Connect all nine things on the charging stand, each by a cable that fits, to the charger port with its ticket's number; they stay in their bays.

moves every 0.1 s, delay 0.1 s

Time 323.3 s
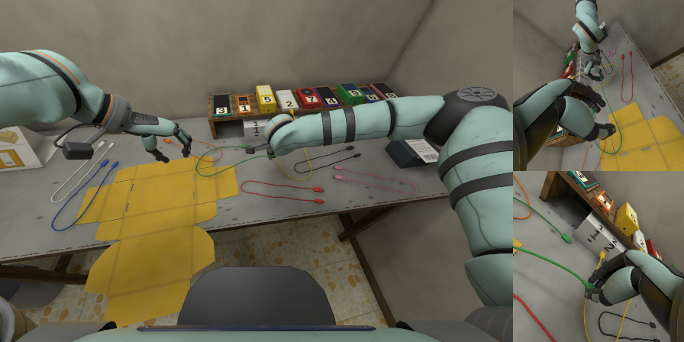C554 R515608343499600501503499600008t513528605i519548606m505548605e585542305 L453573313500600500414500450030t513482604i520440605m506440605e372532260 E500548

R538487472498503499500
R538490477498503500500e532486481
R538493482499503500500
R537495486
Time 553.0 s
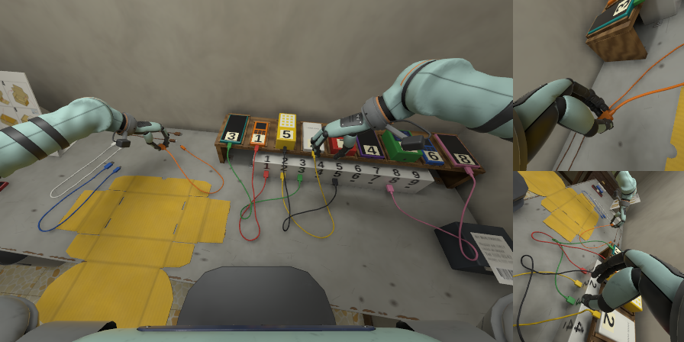C554 R543580320500600500404500529029t513518604i520560605m506561605e624539271 L416606352500600500442500419011t513475605i520451605m507451605e375555269 E500548

L505480456499496500500
L504484454499496499500
L504486454499495499500
L504486454499495499500
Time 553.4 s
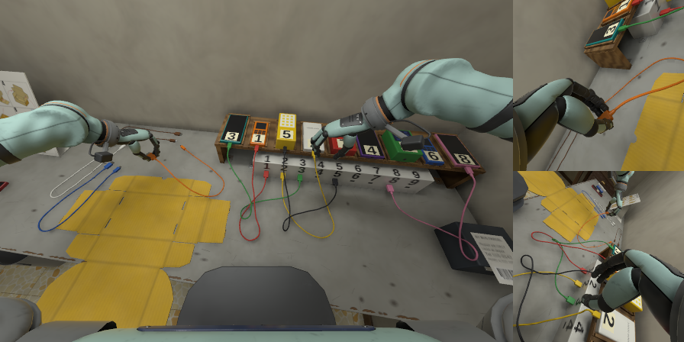C554 R543580320500600500404500529029t513518604i520560605m506561605e624540271 L419598333500600500447500415011t513475605i520451605m507451605e368543254 E500548

L504486453499496499500
L504487455499496500500
L504489462499496500500
L503492471499497500500
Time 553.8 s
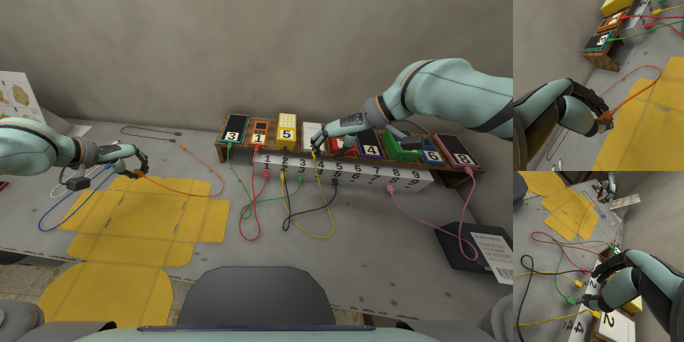C554 R543580320500600500404500529029t513518604i520560605m506561605e624540272 L421593314500600500454500411011t513475605i520451605m507451605e368527239 E500548

L501495483
hold
L500499499
hold
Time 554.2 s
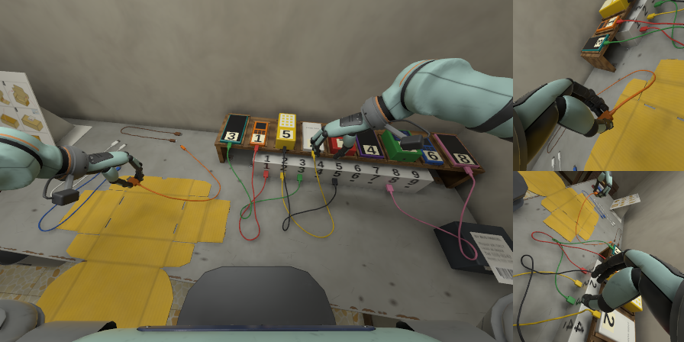C554 R543580321500600500404500529029t513518604i520560605m506561605e623540272 L421592308500600500455500411011t513475605i520451605m507451605e370520232 E500548

B500500501
B500503508
B500507520
B499512533
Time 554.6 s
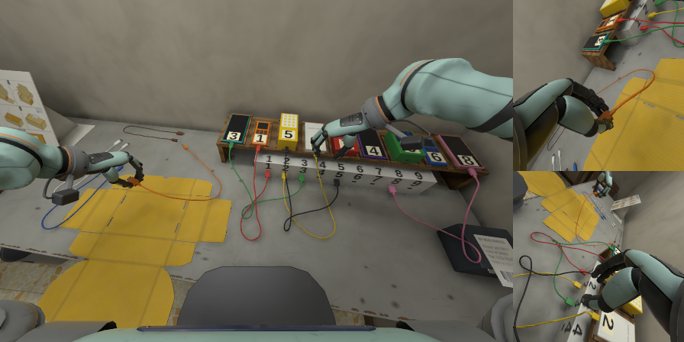C554 R543580320500600500404500529029t513518604i520560605m506561605e623540271 L421591308499600499455499411011t513475605i520451605m507451605e370520233 E500548

L497500499500500499500 B499517546
B499520556
B498523564
B497525569
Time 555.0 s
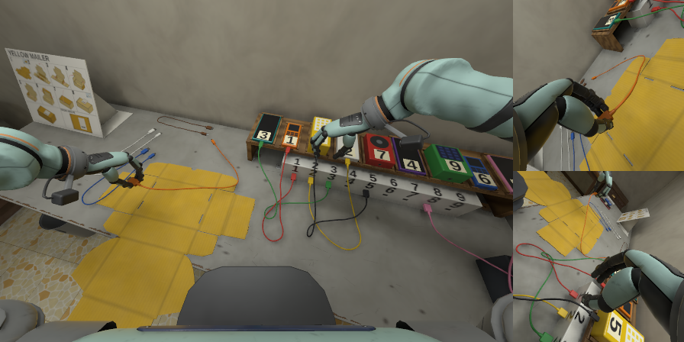C554 R543580320500600500404500529029t513518604i520560605m506561605e626540268 L421592308500600499455499411011t513475605i520451605m507451605e372520235 E500548

B497526571
B498525571
B498524568
B498522561
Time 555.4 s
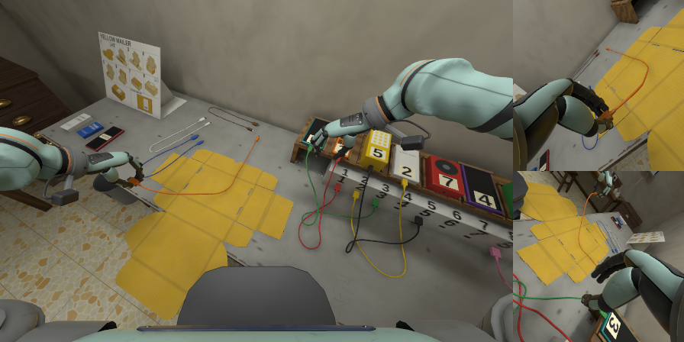C554 R543580320500600500404500529029t513518604i520560605m506561605e624540272 L421592308500600499455500411011t513475605i520451605m507451605e371520232 E500548

B498519551
B499514540
B500510527
B500505513
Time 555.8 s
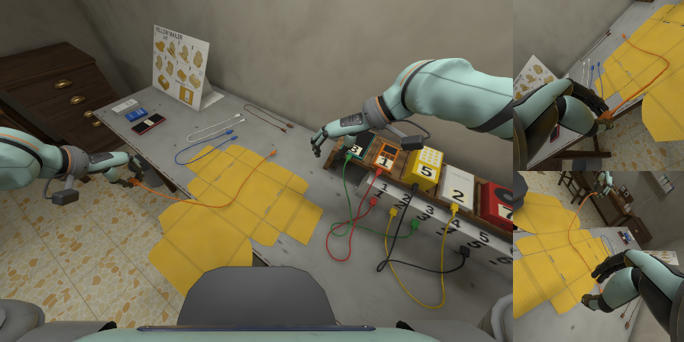C554 R543580320500600500404500529029t513518604i520560605m506561605e626540270 L422592308501600500455500411011t513475605i520451605m507451605e372520234 E500548

Lt503477491m498512494
R503499499
hold
hold
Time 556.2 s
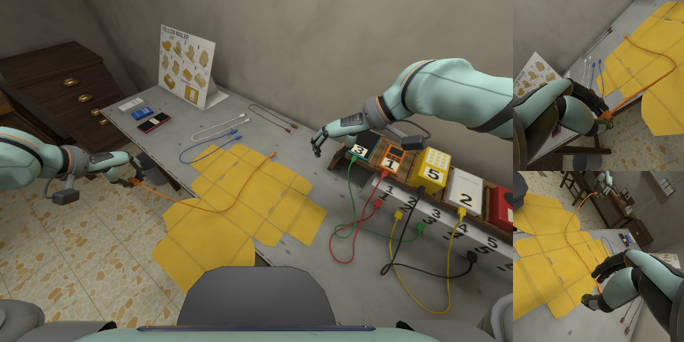C554 R543580320500600500404500529029t513518604i520560605m506561605e623540272 L421592308500600499455500411011t514475605i520451606m506451605e370520232 E500548

hold
hold
hold
hold
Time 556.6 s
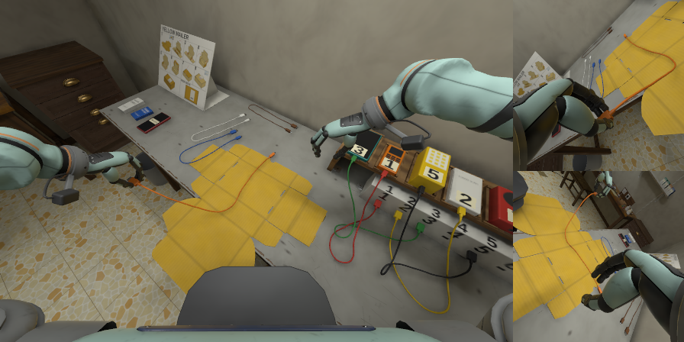C554 R543580320500600500404500529029t513518604i520560605m506561605e624540272 L421592308500600499455500411011t514475605i520451606m506451605e371520232 E500548

R495504509500502500500t499502500i500498500m500498500
R489509520500504500500t500506499i500496499m500497499
R484514529500506500500t499501500i500498500m500499500
R480517534501507500500t500505499i500497499m500497499
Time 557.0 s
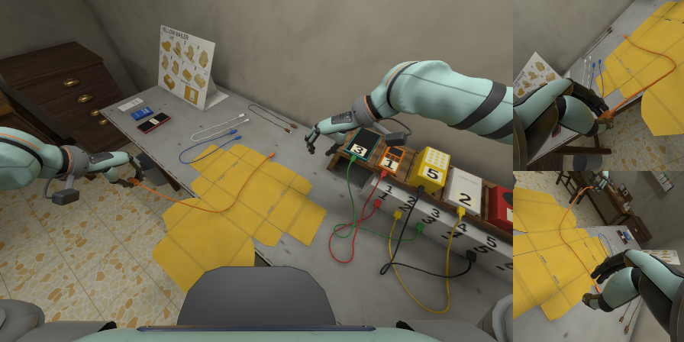C554 R539583327500600499406500533024t513521604i520558605m506559604e621542276 L421592308500600499455500411011t514475605i520451606m506451605e370520232 E500548

R479517536501508500500t501514497i499493499m499493499
R480518536501508500500t500501500i500499500m500499500
R480518536501508500500t500495502i500503501m500503501
R479518537502508500500t499491502
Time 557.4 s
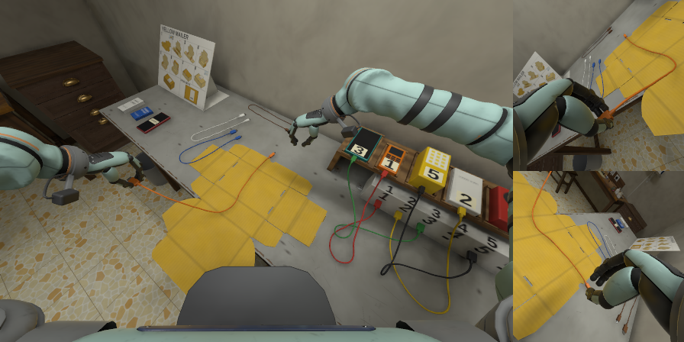C554 R529593345500600498411501545018t513525603i520556605m505556604e608550291 L421592308500600499455500411011t514475605i520451606m506451605e371520232 E500548

R480520537502508500500
R481522535501509500500
R483527531501510500500
R485531526502510500500
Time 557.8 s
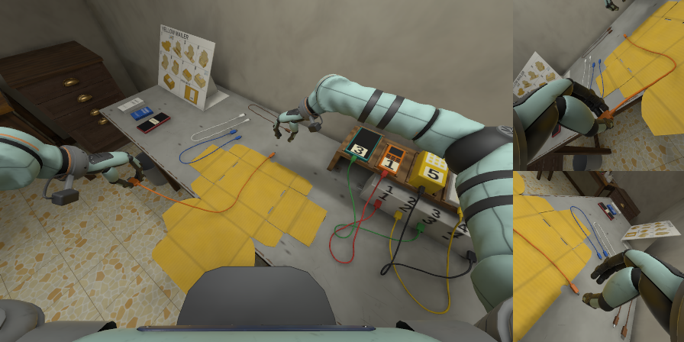C554 R521602359500600498416501555025t513520604i520558605m505559605e597555298 L421592308500600499455500411011t514475605i520451606m506451605e371520232 E500548

R489530519502509500500
R493524513502507500500
R498512507
hold
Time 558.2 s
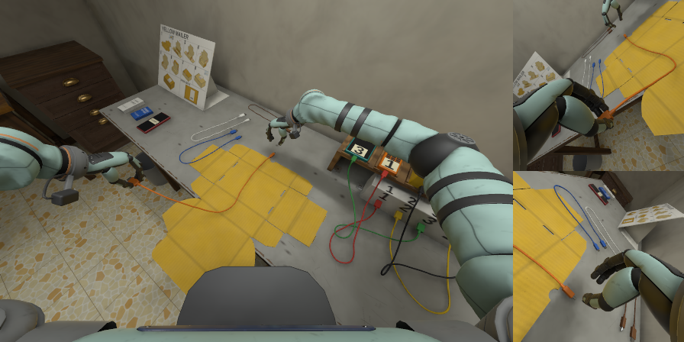C554 R516614367500600499423500564025t513520604i520558605m505559605e587563302 L421592308500600499455500411011t514475605i520451606m506451605e371520232 E500548

R501499499
hold
R501500499 Lt501478492
R499506498500502500500
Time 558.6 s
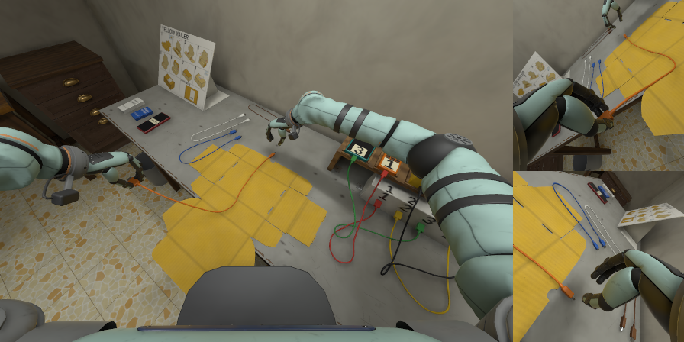C554 R516614367500600500423500564025t513520604i520558605m505559605e587563302 L421592308500600499455500411011t514475605i520451606m506451605e371520232 E500548

R498513496500503500500
R497519495500504500500
R496521495500505500500
R497520495500504500500
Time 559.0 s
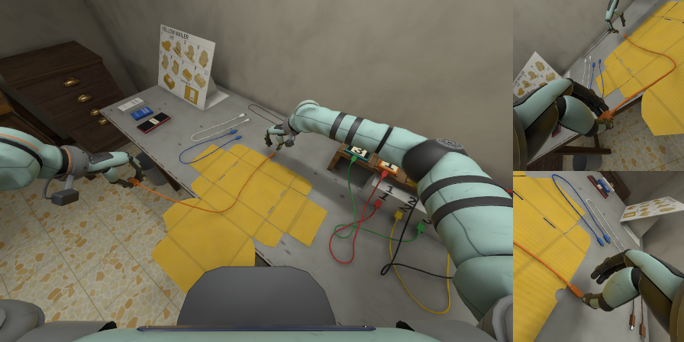C554 R515622366500600500427500568025t513520604i520558605m505559605e586566302 L421592308500600499455500411011t513475605i520451606m506451605e371520232 E500548

R498518496500503500500
R499513498
R500510498501501500500
R500507498
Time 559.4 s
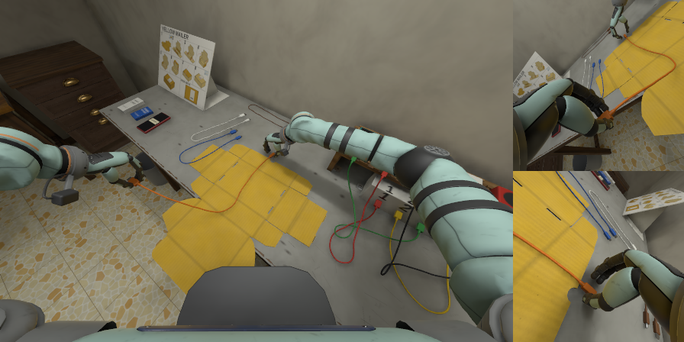C554 R514629365500600499429501571025t513520604i520558605m505559605e585570301 L421592308500600499455500411011t513475605i520451606m506451605e371520232 E500548

R501505499
R501502499
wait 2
Rt500505500i500495500m500496500
hold
